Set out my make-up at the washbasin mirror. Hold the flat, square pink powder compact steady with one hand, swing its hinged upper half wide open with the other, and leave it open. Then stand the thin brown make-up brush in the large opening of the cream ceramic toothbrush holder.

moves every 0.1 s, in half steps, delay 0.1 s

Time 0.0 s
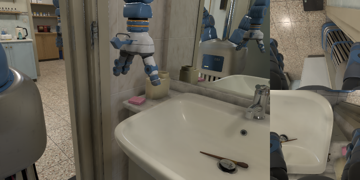C519 R503534385500600500431500572115t500428616i515570617m485570617e462426347 L407530521500600500569500428115t500572616i515429617m485429617e368433469

hold
R500504512500506500500t500505500i500494500m500494500
R499512531500516500500t500511500i500488500m500488500
R498524558500530500500t500511500
R496536583502542499500t500510499i500490499m500490499
R495542597503548501500t500510499i500490499m500490499
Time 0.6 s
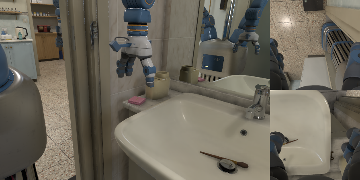C519 R502539397500600500447500585097t500439616i515559618m485559618e467429356 L407530521500600500569500428115t500572616i515429617m485429617e368433469

R497540600503552501500t500501500i500499500m500499500
R497540600502552499500t500509501i500493501m500493501
R495542601502552499500t500504500i500496500m500496500 L499498498
R494542600502552499500t500505500
R496540599503552501500t500512500i500490500m500490500
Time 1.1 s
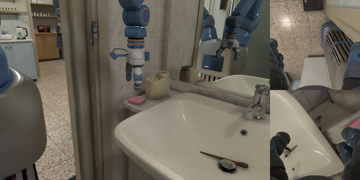C519 R502551424500600501493499600081t500447616i515551618m485551618e472440380 L407530521500600500569500428115t500572616i515429617m485429617e368433469

R496540599504552500500t500500499i500499500m500499500
R496542599503550498500i500501500m500501500
R497544593502544499500
R498546586502534499500
R500550578502524499500t500499500
